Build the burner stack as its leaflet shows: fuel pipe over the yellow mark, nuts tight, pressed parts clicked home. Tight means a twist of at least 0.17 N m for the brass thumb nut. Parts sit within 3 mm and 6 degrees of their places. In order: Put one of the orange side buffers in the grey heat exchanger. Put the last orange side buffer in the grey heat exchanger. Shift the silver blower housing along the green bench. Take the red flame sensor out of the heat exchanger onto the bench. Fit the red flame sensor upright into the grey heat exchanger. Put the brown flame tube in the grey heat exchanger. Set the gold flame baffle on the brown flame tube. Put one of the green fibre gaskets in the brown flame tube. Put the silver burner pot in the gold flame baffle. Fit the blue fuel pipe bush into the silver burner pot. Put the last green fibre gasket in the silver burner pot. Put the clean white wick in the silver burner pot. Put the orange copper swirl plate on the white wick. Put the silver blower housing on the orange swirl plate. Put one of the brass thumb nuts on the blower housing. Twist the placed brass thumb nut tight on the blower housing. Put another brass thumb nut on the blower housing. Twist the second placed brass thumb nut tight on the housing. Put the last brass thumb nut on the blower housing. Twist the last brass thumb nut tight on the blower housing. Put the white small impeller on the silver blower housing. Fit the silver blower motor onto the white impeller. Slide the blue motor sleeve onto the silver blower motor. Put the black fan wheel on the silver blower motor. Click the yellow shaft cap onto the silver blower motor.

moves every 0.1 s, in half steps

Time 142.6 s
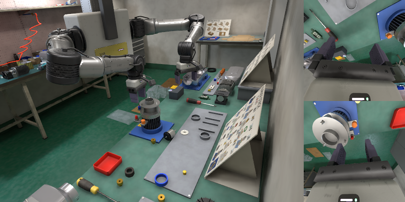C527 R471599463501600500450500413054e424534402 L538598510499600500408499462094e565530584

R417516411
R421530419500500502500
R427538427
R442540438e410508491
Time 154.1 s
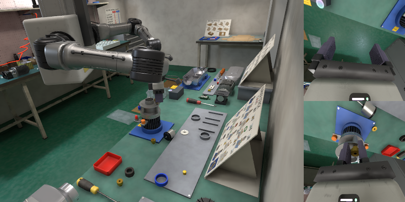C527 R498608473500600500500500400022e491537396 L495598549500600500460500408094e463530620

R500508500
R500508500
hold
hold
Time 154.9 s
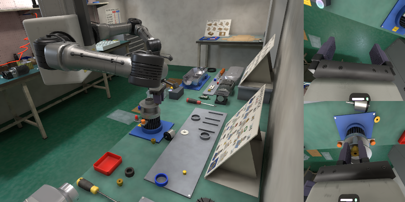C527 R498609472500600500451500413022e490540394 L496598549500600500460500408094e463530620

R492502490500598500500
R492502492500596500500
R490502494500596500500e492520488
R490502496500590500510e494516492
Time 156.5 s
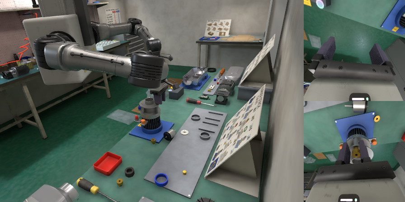C527 R498609472500600500450500413027e490540394 L496598548500600500460500408094e463530620

R463500517
R480500501
R515500479
R539500471
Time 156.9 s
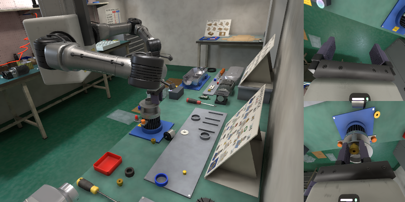C527 R497609472500600500450500413027e490541394 L495598549500600500460500408094e463530620

R537500483
R518500501
R485500523e509496520
R461500527
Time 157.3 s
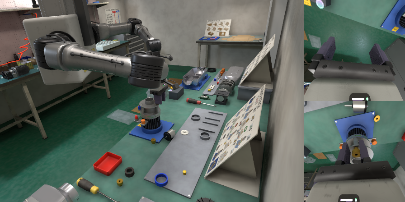C527 R498609472500600500450500413027e490540394 L496598548500600500460500408094e463530620

R463500517
R482500501
R515500479
R539500471
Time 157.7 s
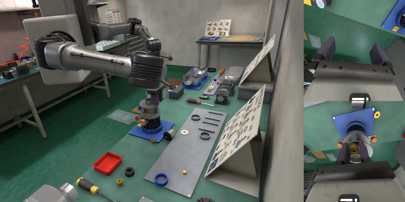C527 R497609472500600500450500413027e490541394 L495598549500600500460500408094e463530620

R537500483
R518500501
R485500523
R461500527
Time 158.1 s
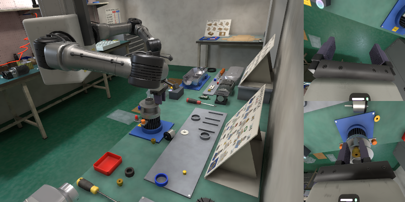C527 R498609472500600500450500413027e490541394 L496598548500600500460500408094e463530620

R463500517
R482500501
R515500479
R539500471e493490480
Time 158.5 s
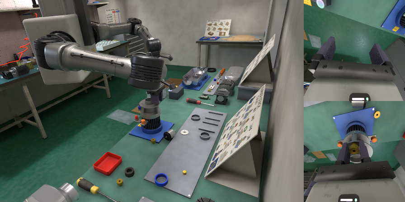C527 R497609472500600500450500413027e490541394 L495598549500600500460500408094e463530620

R537498483e500486494
R518498501e504494508
R485500523
R461500527
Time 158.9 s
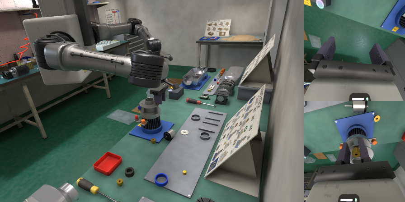C527 R498608472500600500450500413027e490540394 L496598548500600500460500408094e463530620

R463500517
R482500501
R515500479
R537500471
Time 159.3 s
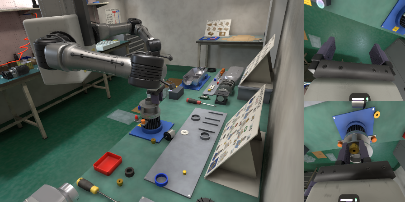C527 R497608472500600501450501413027e490541394 L495598549500600500460500408094e463530620

R537500483
R518500499
R485500521
R461500527
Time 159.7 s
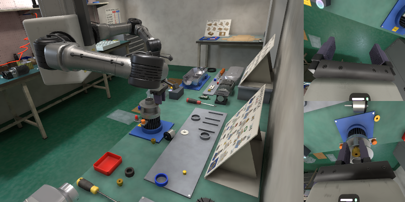C527 R498608472500600500450500413027e490541394 L496598549500600500460500408094e463530620

R463500517e504500512
R482500503e500496500
R510500488e498492492
R523500485e498494492
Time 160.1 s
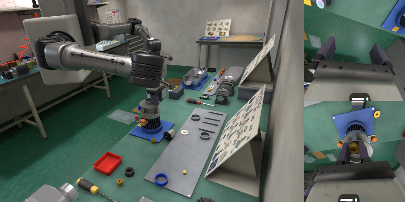C527 R496609473500600500450500413026e490540395 L495598549500600500460500408094e463530620

R520500491e498498494
R510500498
hold
hold
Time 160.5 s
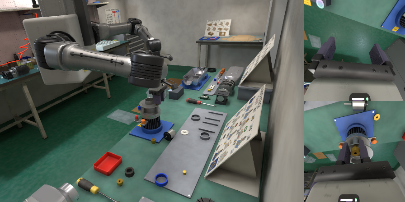C527 R498609472500600500450500413026e490540394 L495598549500600500460500408094e463530620

R508500490
R515500483
R516500491
R508498508
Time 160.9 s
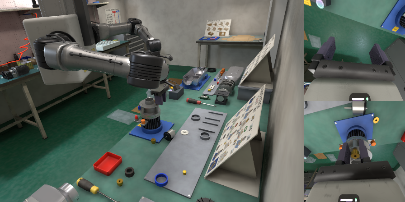C527 R500609470500600500450500414026e489540392 L495598549500600500460500408094e463530620

R483498525
R461500527
R461500517
R482500501
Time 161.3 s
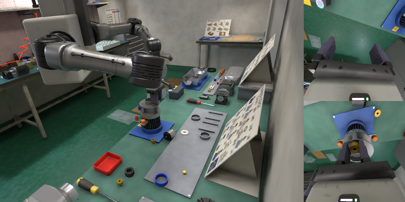C527 R494608474500600500450500413026e490541395 L495598549500600500460500408094e463530620

R515500479
R539500471
R537500483
R518500501
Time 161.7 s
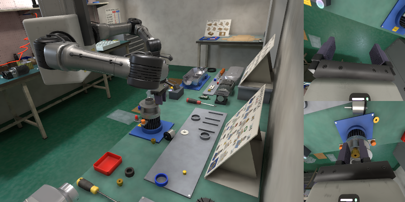C527 R500608470500600500450500414026e489540392 L496598549500600500460500408094e463530620

R485500523e509496520
R461502527
R463500517
R482500501
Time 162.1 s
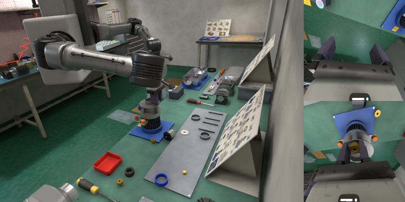C527 R494608474500600500450500413026e491540395 L495598549500600500460500408094e463530620

R515500479
R537500471
R537500483
R518500501
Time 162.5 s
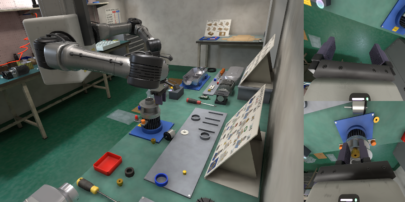C527 R500609470500600500450500414026e489540392 L496598549500600500460500408094e463530620

R485500521
R461500527
R463500517
R482500501
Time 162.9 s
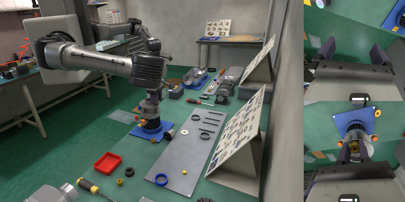C527 R494609474500600500450500413026e490541395 L495598549500600500460500408094e463530620

R515500479e495488484
R539500471e495484482
R537500481e498492492
R518498499
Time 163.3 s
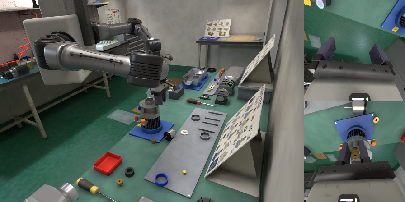C527 R500609470500600500450500413026e490539393 L496598549500600500460500408094e463530620

R485498523
R463500529
R463502517
R482500501
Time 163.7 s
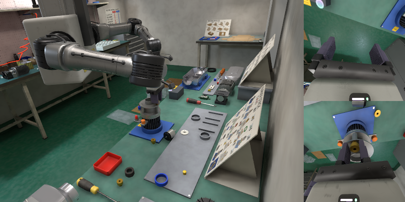C527 R494609474500600500450500413026e491540395 L495598549500600500460500408094e463530620

R515500479
R539500473
R537500483
R518500501
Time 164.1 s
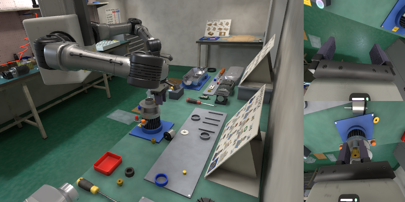C527 R500608470500600500450500414026e489540392 L496598549500600500460500408094e463530620

R485500523
R461500527
R461500517
R480500501
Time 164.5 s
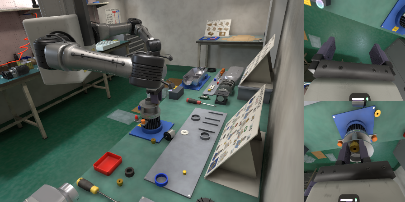C527 R494609474500600500450500413026e490541395 L495598549500600500460500408094e463530620

R515500479e495488486
R539500473e495484484
R537500481e498492492
R518500499
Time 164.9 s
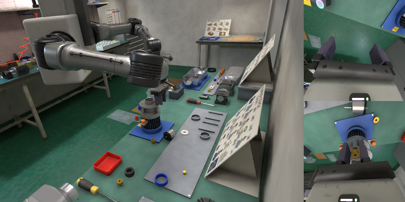C527 R500609470500600500450500413026e490539393 L496598549500600500460500408094e463530620

R485500523
R461500529
R463500517
R480500501
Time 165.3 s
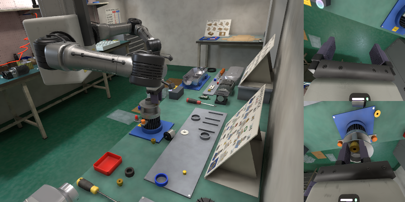C527 R494609474500600500450500413026e491540395 L495598549500600500460500408094e463530620

R515500481
R539500473
R539500479
R520498497
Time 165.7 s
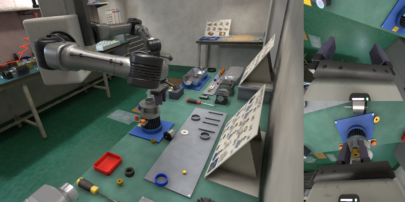C527 R500609470500600500450500413026e490540393 L496598549500600500460500408094e463530620

R487498519
R461500529
R459502520
R476502505500492500503e502492502
